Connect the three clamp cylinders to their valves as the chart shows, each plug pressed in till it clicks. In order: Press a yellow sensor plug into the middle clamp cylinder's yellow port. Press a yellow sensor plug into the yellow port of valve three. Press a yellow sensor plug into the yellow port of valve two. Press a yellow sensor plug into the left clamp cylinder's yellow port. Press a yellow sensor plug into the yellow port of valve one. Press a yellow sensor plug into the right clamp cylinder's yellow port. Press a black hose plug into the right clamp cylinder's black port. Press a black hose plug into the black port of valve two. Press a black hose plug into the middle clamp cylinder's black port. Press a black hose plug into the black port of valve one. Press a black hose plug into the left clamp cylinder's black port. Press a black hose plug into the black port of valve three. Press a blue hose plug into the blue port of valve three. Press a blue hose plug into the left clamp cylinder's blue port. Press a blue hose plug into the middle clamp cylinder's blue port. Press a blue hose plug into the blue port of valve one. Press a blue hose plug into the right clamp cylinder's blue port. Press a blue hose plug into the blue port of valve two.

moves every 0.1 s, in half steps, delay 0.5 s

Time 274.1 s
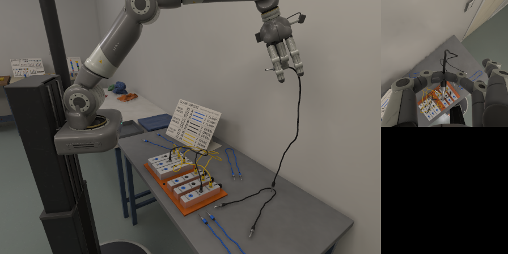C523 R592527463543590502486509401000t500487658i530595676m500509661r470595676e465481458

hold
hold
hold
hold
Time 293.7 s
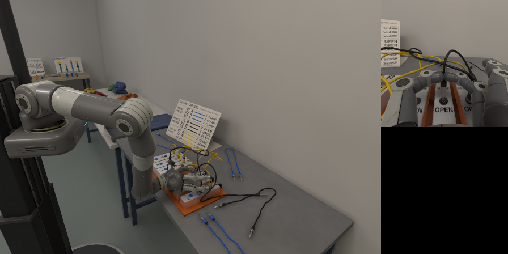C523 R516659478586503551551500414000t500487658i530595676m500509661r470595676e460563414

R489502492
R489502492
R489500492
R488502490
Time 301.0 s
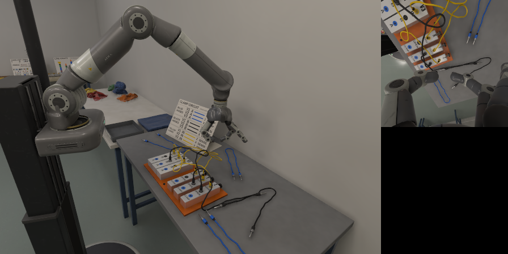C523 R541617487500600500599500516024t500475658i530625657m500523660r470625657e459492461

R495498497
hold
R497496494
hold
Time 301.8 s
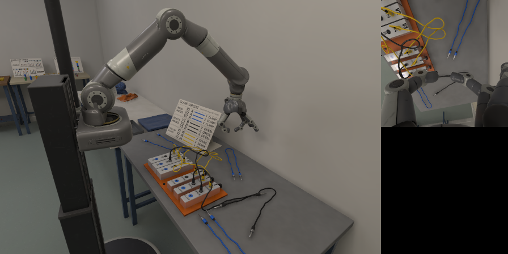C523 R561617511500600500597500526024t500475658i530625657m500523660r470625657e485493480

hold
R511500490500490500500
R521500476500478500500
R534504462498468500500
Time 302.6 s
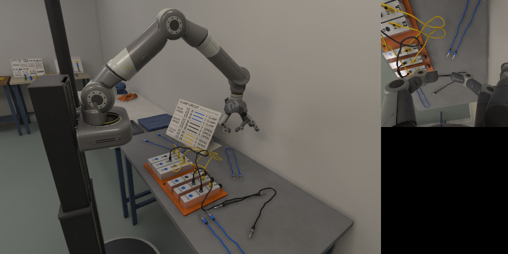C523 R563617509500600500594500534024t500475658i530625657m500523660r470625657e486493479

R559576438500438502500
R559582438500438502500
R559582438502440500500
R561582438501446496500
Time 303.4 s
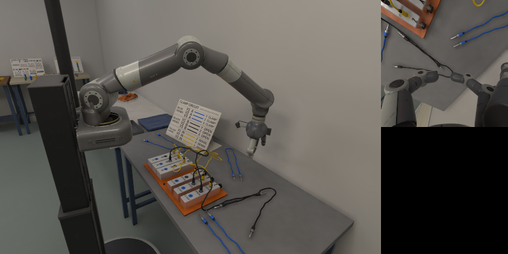C523 R587641484498600498536503593024t500475658i530625657m500523660r470625657e506522464

R513558490502486498500
R505544495502490498500
R502532498
R502516500500498498500
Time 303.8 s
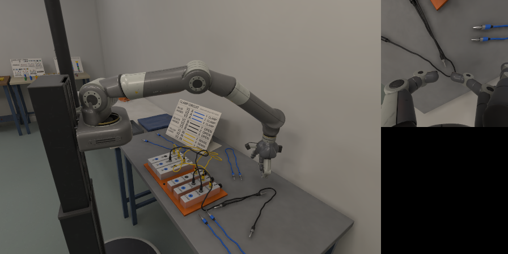C523 R596656473499600499509501600024t500475658i530625657m500523660r470625657e511538459

hold
hold
hold
hold
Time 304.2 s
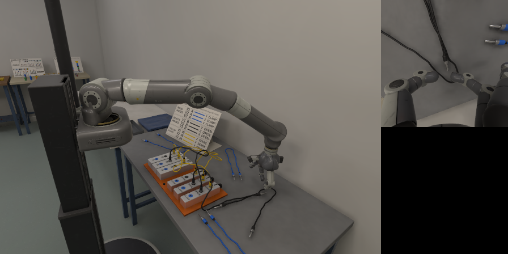C523 R599668471500600500498500600024t500475658i530625657m500523660r470625657e513551458

hold
R500500500
hold
hold
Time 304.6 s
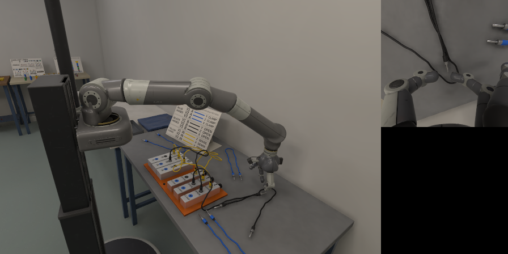C523 R599669471500600500498500600024t500475658i530625657m500523660r470625657e513553458

R504512501502494500500
R507524505502486502500
R509528507502484502500
R511528506502484500500
R509528507502484500500
R509528507502484500500
R509528505502486500500
R507528503502490500500
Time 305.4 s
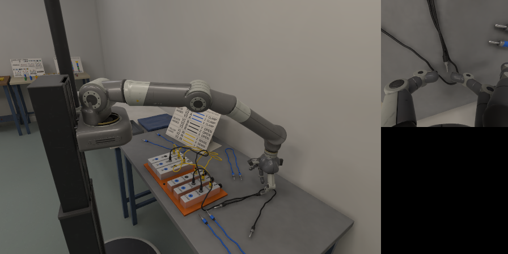C523 R600672471499600501493499600024t500475658i530625657m500523660r470625657e513557459

R504526501
R502524502500498498500e487564520
R498522500e487560518
R494518499e501500496
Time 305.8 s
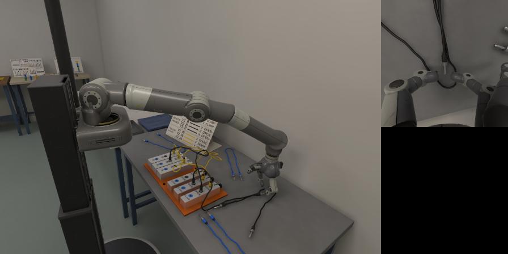C523 R602678473499600502481497598024t500475658i530625657m500523660r470625657e512569462

R488510498e520432471
R479502497e524408462
R471502497e514418461
R467500497
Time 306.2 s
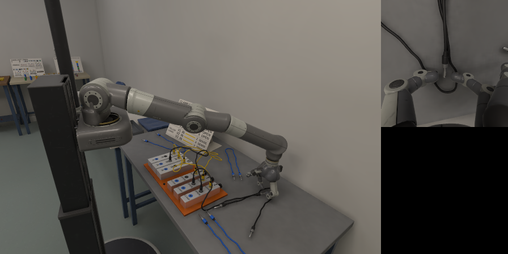C523 R603683473499600503476496597024t500475658i530625657m500523660r470625657e510583466

R467500495
R466500493
R469500495
R475500494
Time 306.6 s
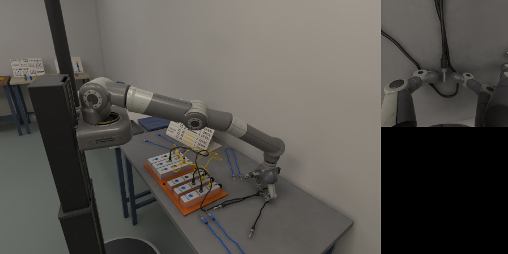C523 R600686473499600503476497597024t500475658i530625657m500522660r470625657e512575462

R489498494
R499496494
hold
hold
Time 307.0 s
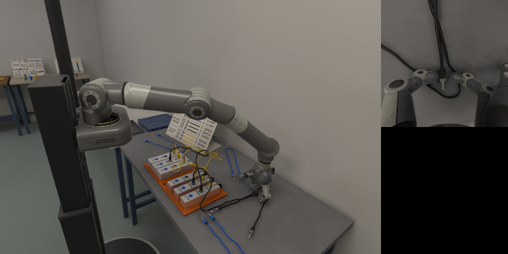C523 R593686472500600503476497597024t500475658i530625657m500522660r470625657e513561455

hold
hold
hold
hold
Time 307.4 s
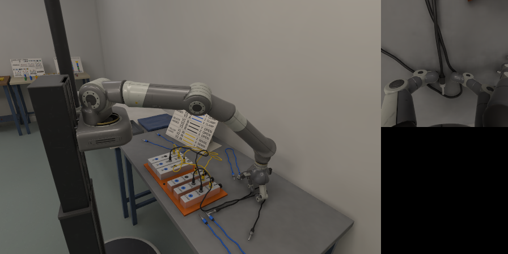C523 R590685471500600503476497597024t500475658i530625657m500523660r470625657e513557453

hold
R498500500t500505500m500495500
R496500499
Rm500495500
Rt500503500m500495500
Rt500503500m500495500
Rt500503500m500495500
Rt500504500m500495500
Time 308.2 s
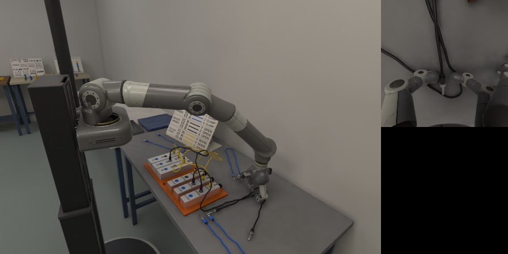C523 R590685471499600503476497597021t500477658i530625657m500521660r470625657e513557453

Rt500504500m500495500
Rt500504500m500495500
Rt500504500m500495500
Rt500501500
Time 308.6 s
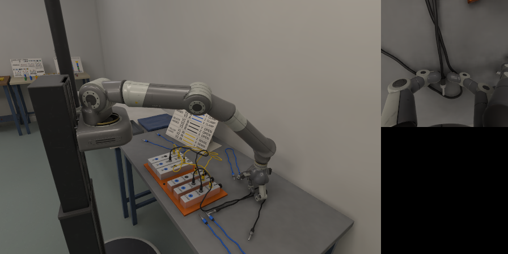C523 R589685471499600503476497597011t500481658i530625657m500515660r470625657e513557453

R498498500t500505496i500497503m500490494r500497503
R498490500t500511492i500494505m500482486r500495505
R500476500t500516488i500493506m500475480r500493506
R502460500t500516489i500492506m500475481r500492506
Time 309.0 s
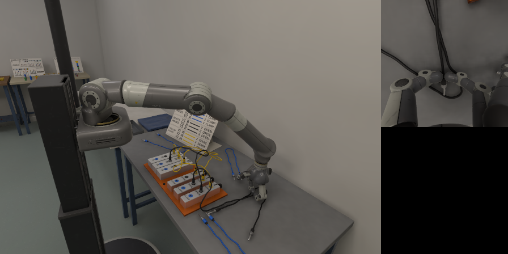C523 R589685471499600503476497597002t500484658i530625657m500510661r470625657e513557453

R500450500t500516490i500492506m500475482r500492506
R500446500i500492506r500492506
R500450500i500492505r500492505
R500460500t500516490i500492505r500492505
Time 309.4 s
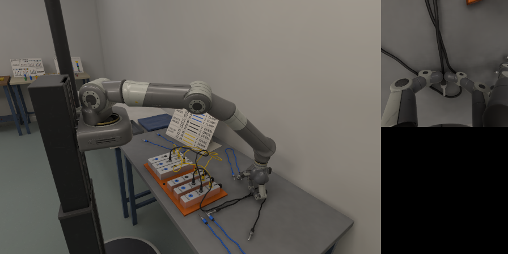C523 R589684471499600503476497597000t500485658i530621660m500508660r470622659e513556452

R500470500i500492505r500492505
R498484500i500492505m500474481r500492505
R500496500500500502500t500516490i500492505r500492505
Ri500493504r500494503
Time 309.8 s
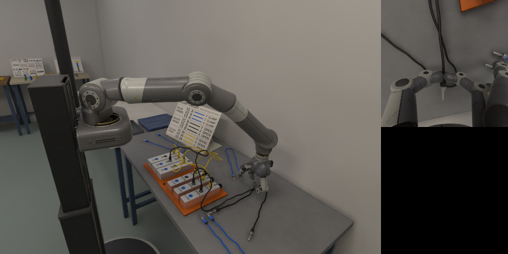C523 R589673471500600503476497597000t500486658i530612667m500508660r470612667e512547451

R500500502
hold
Rr500497501
R500498500
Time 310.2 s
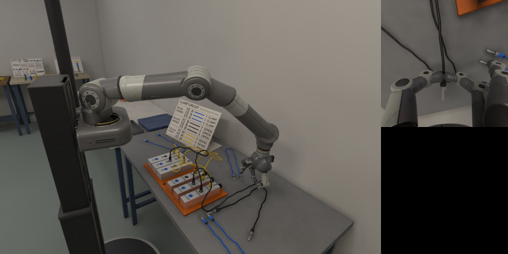C523 R589668471499600503476497597000t500486658i530603673m500508661r470603673e511541451

R500482502500502500500
R497462507498506500500
R495436509498510500500
R494416513496512501500
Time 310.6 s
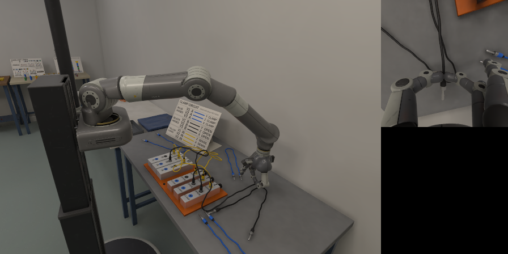C523 R589668471499600503476497597000t500486658i530597676m500508661r470598675e511542451

R494396515496518499500
R491384520495526497500
R488376526496534499500
R483378535496544499500
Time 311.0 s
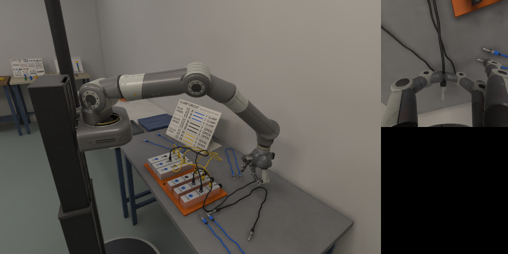C523 R589660472499600502480497598000t500486658i530597676m500508661r470595676e510535452

R478390542498554500500
R473402549500562502500
R473412549500568500500
R475422549502568500500
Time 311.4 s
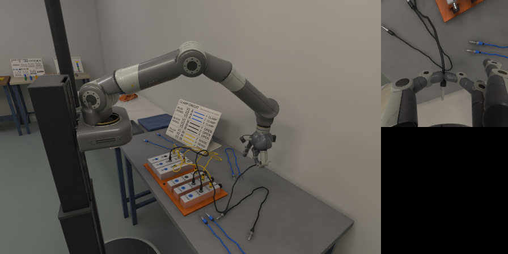C523 R587639475502600500495501600000t500486658i530597676m500508661r470595676e505521455

R477432548504566499500
R479438546504566499500
R477452546502566500500e476474526
R477466548502566500500
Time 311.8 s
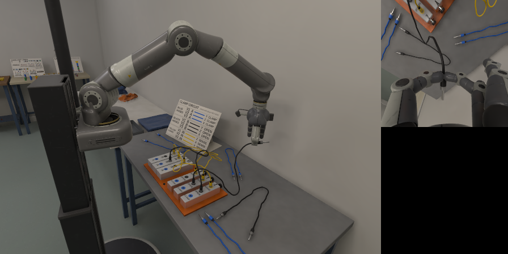C523 R583615485502600498537501593000t500486658i530597676m500508661r470595676e497504462

R475484549504568501500
R473496549503566504500
R473504549503566504500
R474508551503566504500
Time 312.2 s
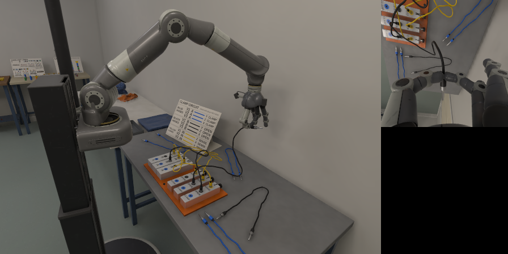C523 R578601495503600499578498562000t500486658i530597676m500508661r470595676e489495470

R474512551500566502500
R476512551500566502500
R475512549500566500500
R477512546500564500500
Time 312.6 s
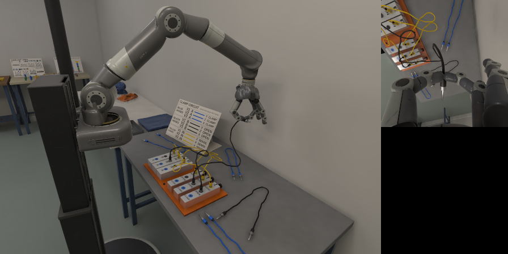C523 R571598508501600500600499509000t500486658i530597676m500508661r470595676e484491479

R479510544502558500500
R480508540502550500500
R483506531500542500500
R486504527500536498500
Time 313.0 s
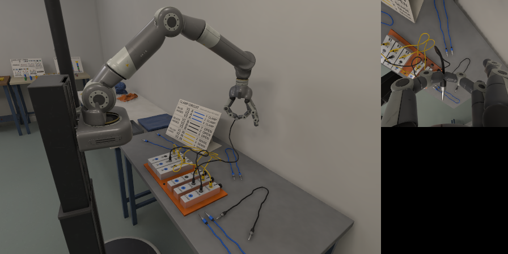C523 R567600518500600500594500465000t500486658i530597676m500508661r470595676e482491485

R491504520500526498500
R494504513500518500500
R497502507500510500500
hold
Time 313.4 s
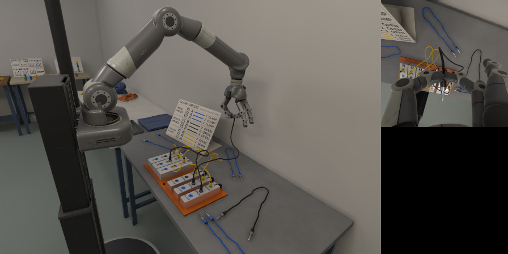C523 R562602527500600500571500429000t500486658i530597676m500508661r470595676e479491492

hold
hold
hold
B495500503
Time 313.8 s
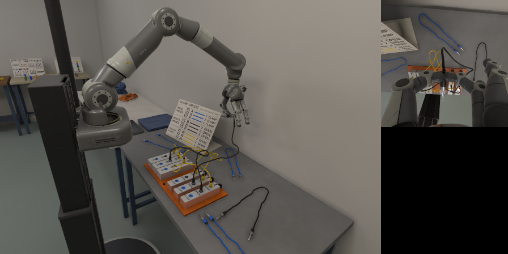C523 R560603531500600500556500417000t500486658i530597676m500508661r470595676e478491496

R498500500 B485500510
R496498499502502500500 B472499522
R492496499 B460498535
B451497542
B444497546
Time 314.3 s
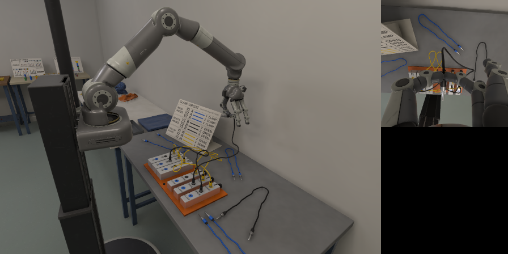C523 R560604530500600499556499417000t500486658i530597676m500508661r470595676e477491496

R500498500 B439496547
B437496548
B439496545
B443496541
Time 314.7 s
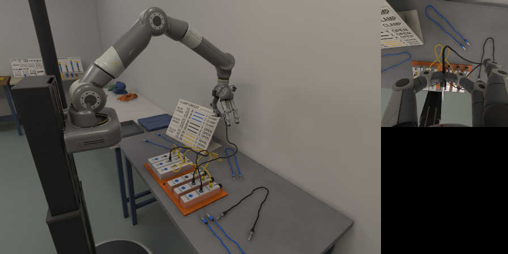C523 R543604534500600500559500419000t500486658i530597676m500508661r470595676e466491495

B449496536
R504502497 B458497528
B469497518
R506502499 B481498509
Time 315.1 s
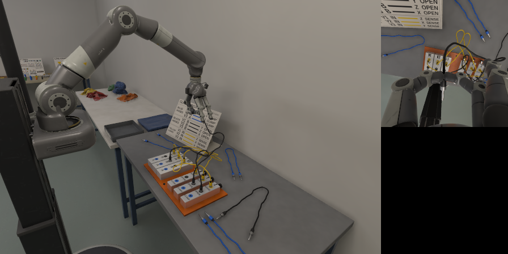C523 R507603541500600500569500428000t500486658i530597676m500508661r470595676e436491492

hold
hold
hold
hold
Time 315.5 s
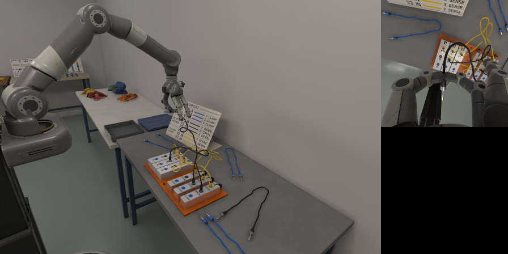C523 R478603543501600500577500436000t500486658i530597676m500508661r470595676e411491487

hold
hold
hold
B500500500
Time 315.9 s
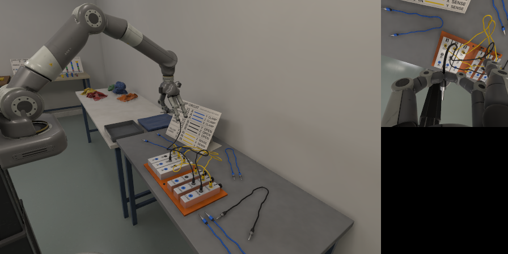C523 R476604542500600500577500436000t500486658i530597676m500508661r470595676e407491485

R498500498502500498500
R495502497507502495500
R495504497513506490500
R493506495516508485500
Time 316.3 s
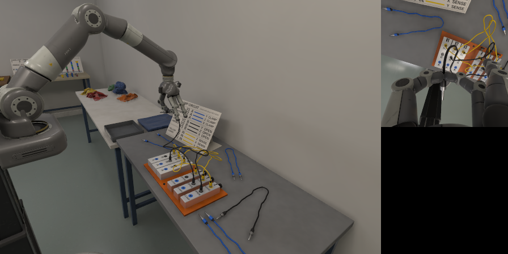C523 R476603542500600500577500436000t500486658i530597676m500508661r470595676e407491485

R489510494521508480500
R487512492525510478500
R484514490524512476500
R484516490526512475500
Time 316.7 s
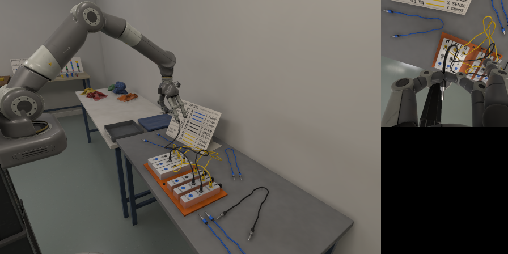C523 R475604542505600505576500435000t500486658i530597676m500508661r470595676e405488483

R485516492526512475500
R485516492524512474500
R485518492524512474500
R485518492524514474500
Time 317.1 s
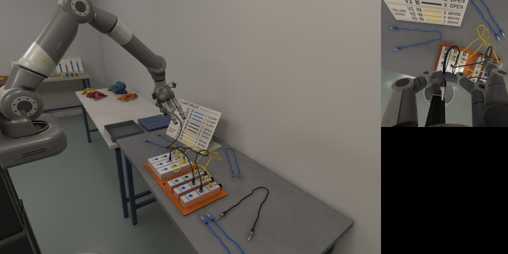C523 R473607541519596519571500430000t500486658i530597676m500508661r470595676e400482478

R487518492522514476500
R487520494522512476500
R487522494522512474500
R489524494520512474500
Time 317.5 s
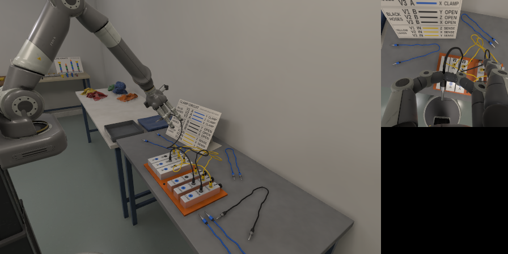C523 R470610539538586533565500424000t500486658i530597676m500508661r470595676e394477474

R489528498518510473500e510540559
R491534497516510473500
R492542499514508473500
R496550499514506471500
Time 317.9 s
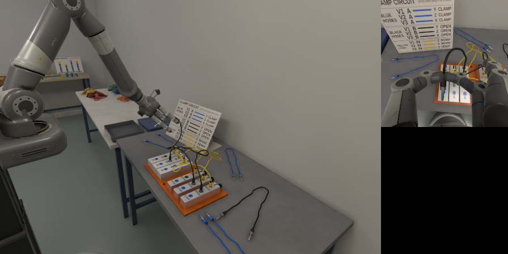C523 R468614538559569543556503417000t500486658i530597676m500508661r470595676e394479478

R498560498512504472500
R498568500512502472500
R501574504512500472500
R505580505510500474500e536640559
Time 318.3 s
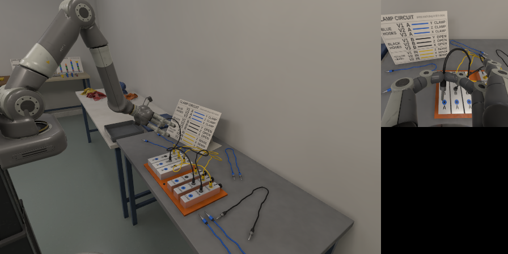C523 R466620537572553545551503414000t500486658i530597676m500508661r470595676e396486487

R509582507510500476500e548640535
R515578508511500478500e544634521
R520568511513498482500
R520552513512498484500
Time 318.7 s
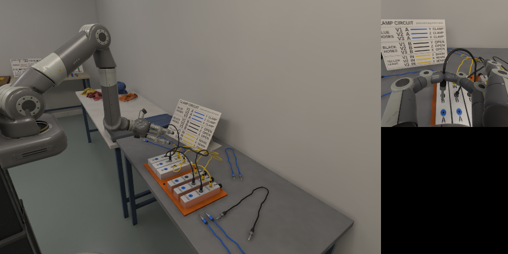C523 R466632537582533547550500413000t500486658i530597676m500508661r470595676e402507504

R522538511510500486500
R520524509507500491500
R515514508505498495500
hold
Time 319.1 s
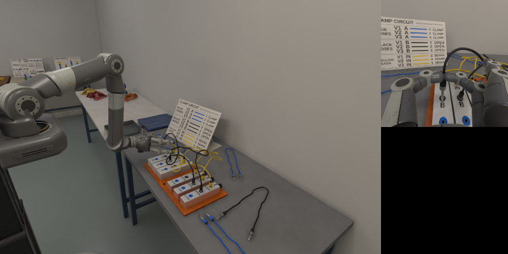C523 R469649539586515549550498413000t500486658i530597676m500508661r470595676e411537513

hold
hold
hold
hold
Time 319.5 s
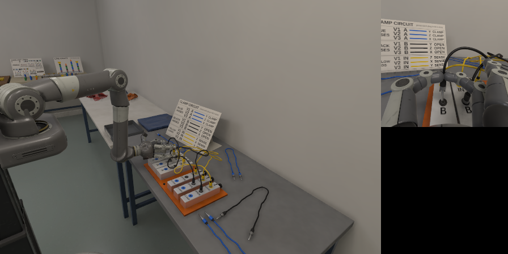C523 R473656541586504550550500413000t500486658i530597676m500508661r470595676e414555514

hold
hold
hold
hold
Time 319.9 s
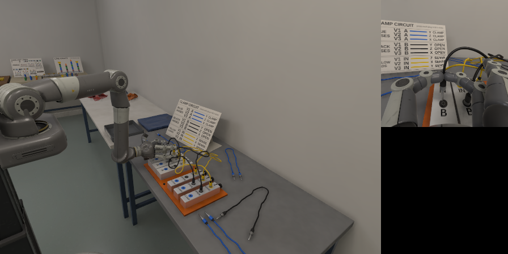C523 R474656541586503550550500414000t500486658i530597676m500508661r470595676e414556514

hold
R500504498500500498500
R501508496
R501508496
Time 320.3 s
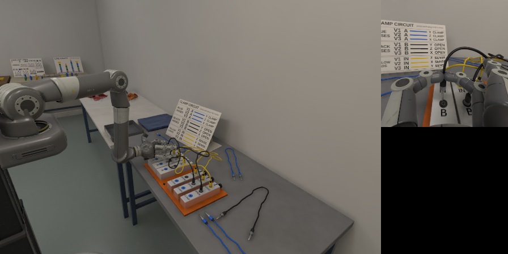C523 R474656541586503550550500414000t500486658i530597676m500508661r470595676e414555514

R499508496
R497510496
R497510496
R495508497
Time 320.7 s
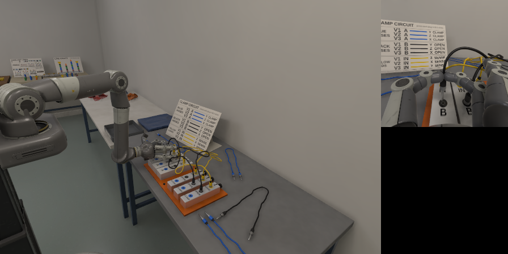C523 R474657541586503550550500414000t500486658i530597676m500508661r470595676e414557514

R493504495
R489500494
R489500494
R489500494
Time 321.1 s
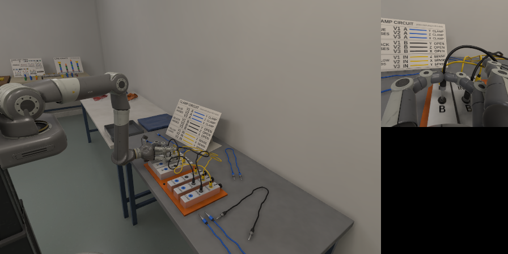C523 R473659540586503550550500414000t500486658i530597676m500508661r470595676e414558513

R487502492
R487502492
R487502494
R489504496496502503500
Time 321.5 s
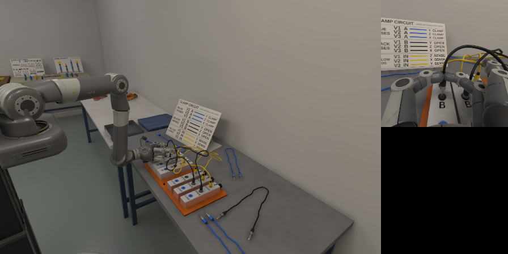C523 R472660539586502550550500414000t500486658i530597676m500508661r470595676e414560514

R493508495494500503500
R495510497495500505500
R495512497493500505500
R495514497493500505500
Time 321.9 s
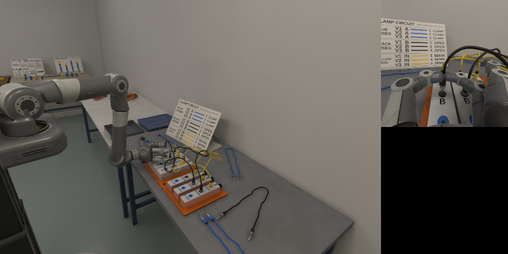C523 R470660538586502550550500414000t500486658i530597676m500508661r470595676e414560514

R495514497493500505500
R495512497493500505500t500517488i500499500m500473480r500499500
R495514495493500507500
R495516495493502507500
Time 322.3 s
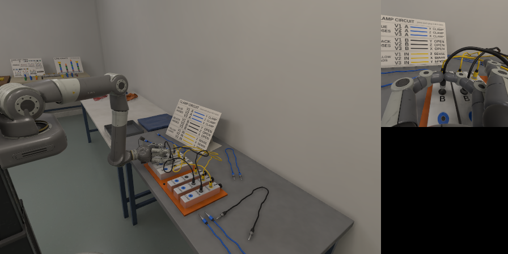C523 R469661538587505550550498413000t500486658i530597676m500508661r470595676e414560514

R495518497493502505500t500518488i500498500
R495520497491500506500
R495518495491500506500
R495518495493500505500
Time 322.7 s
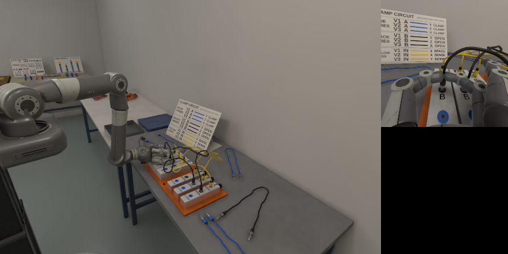C523 R469662538586508550550496414000t500486659i530596676m500508661r470594676e413559514

R495518495493500505500
hold
hold
R497506496498500502500i500501500
